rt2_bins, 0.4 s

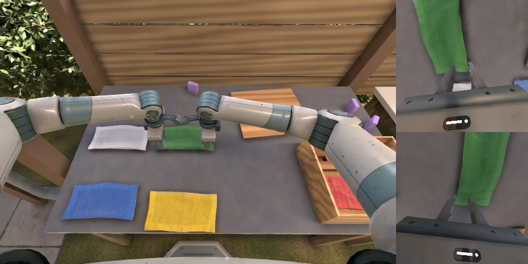R 574 -35 56, 12 0 -99, 99 -1 12, 40. L 577 149 56, 12 0 -99, -99 1 -12, 39. Base. Head 0 54. Camera 130 1 755, 58 0 -81, 0 -100 0

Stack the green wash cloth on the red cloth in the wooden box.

0 129 128 122 128 128 128 176 129 128 122 128 128 128 177 128 128 128 128 128
